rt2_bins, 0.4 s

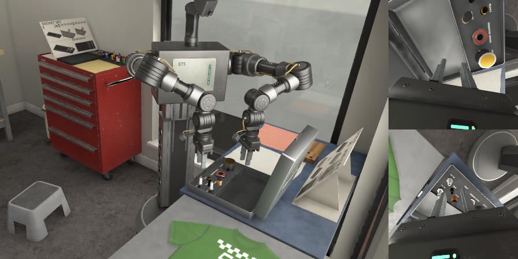R 468 -46 145, -1 4 -100, -100 -8 0, 34. L 479 155 141, 0 -3 -100, -100 -10 0, 34. Base. Camera 1596 -469 916, -84 28 -45, 29 96 7

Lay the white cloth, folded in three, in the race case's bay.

0 146 188 118 130 128 133 177 128 188 127 125 127 130 176 128 128 128
